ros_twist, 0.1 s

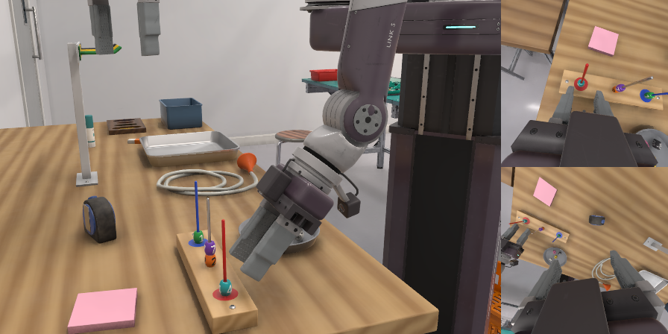R 452 -341 317, 0 0 -100, 0 -100 0, 94. L 511 -71 62, 51 -37 -77, -58 -81 0, 40. Camera 960 262 344, -78 -57 -28, -59 81 -1

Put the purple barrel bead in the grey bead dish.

right_twist: {linear: {x: 0.000, y: 0.000, z: 0.000}, angular: {x: 0.00, y: 0.00, z: 0.00}}
right_gripper: {position: 0.094}
left_twist: {linear: {x: -0.104, y: -0.126, z: 0.035}, angular: {x: 0.00, y: 0.00, z: 0.00}}
left_gripper: {position: 0.040}
